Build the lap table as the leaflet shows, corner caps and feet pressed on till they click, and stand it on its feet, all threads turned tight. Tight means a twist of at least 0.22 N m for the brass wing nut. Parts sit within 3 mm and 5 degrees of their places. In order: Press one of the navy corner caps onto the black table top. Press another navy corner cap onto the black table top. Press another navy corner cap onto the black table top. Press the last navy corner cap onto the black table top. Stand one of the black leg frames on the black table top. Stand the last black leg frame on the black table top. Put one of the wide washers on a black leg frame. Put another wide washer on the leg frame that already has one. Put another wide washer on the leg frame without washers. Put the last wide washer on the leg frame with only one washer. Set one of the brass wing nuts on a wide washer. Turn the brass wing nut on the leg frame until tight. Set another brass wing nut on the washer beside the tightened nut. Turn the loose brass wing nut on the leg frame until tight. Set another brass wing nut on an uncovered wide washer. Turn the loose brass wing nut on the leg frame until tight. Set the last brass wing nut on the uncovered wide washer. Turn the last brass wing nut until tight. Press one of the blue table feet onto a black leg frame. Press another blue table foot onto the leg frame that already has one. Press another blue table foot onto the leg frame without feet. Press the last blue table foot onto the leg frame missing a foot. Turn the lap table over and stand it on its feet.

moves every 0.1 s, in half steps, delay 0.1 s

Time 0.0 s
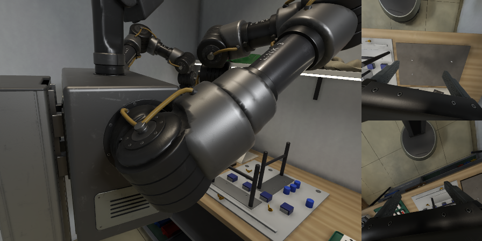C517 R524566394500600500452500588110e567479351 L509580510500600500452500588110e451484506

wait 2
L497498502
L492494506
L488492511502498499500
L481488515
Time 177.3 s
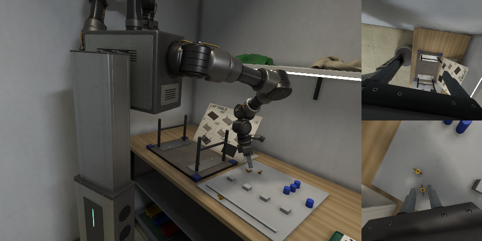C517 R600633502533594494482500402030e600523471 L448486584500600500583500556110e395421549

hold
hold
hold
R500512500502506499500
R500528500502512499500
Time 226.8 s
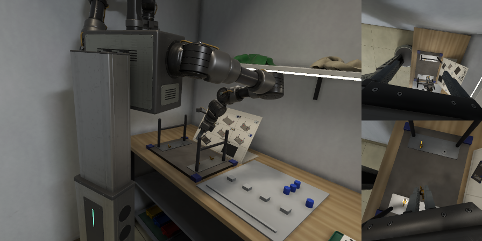C517 R529612535463590521538494592013e595525480 L449486584500600500583500556110e394422549

R451540605495492493500
R451538605495492493500
R450536603495492493500
R452538599494492495500
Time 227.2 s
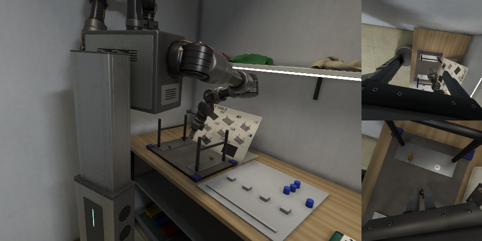C517 R519621558465592514532497595013e577529503 L449486584500600500583500556110e394422549

R459542585495494496500
R473542563498496497500
R487540534
R498532511501498497500
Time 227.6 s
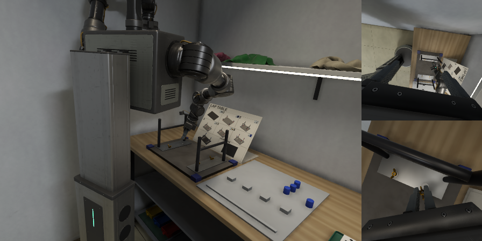C517 R510629576467594509527501596013e553533518 L448487585500600500583500556110e394422549

R504520499
R503510498
R502504499
R500502500
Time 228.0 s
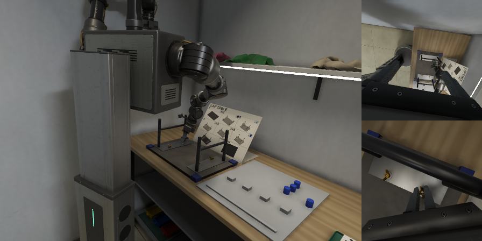C517 R510634577467594509526500596013e547536520 L449486584500600500583500556110e394422549

hold
hold
hold
hold
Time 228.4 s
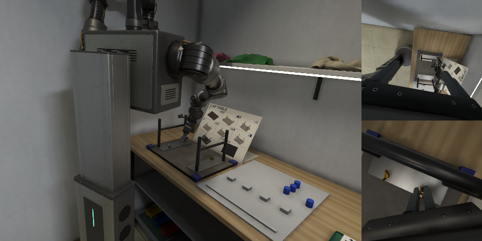C517 R510634577468594509526500596013e547536520 L448486585500600500583500556110e394422549

hold
hold
R499502498
R496506498
R496508498
